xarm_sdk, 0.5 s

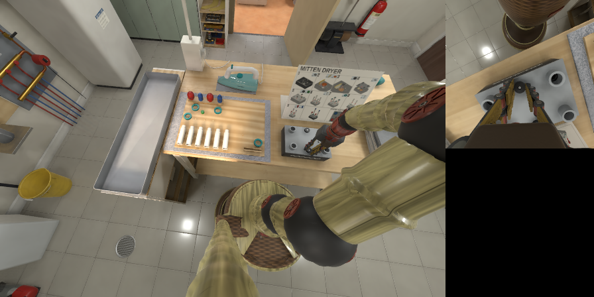R 354 -244 83, 0 0 -100, 43 91 0, 26. Base. Camera 33 193 797, 38 2 -92, 6 -100 0
arm.set_servo_cartesian([353.8, -244.3, 83.3, -179.8, 0.1, 154.8])
arm.set_gripper_position(167)
base.move(0.0, 0.0, 0.0)

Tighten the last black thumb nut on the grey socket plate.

arm.set_servo_cartesian([352.7, -244.8, 83.7, -179.9, 0.0, 155.1])
arm.set_gripper_position(232)
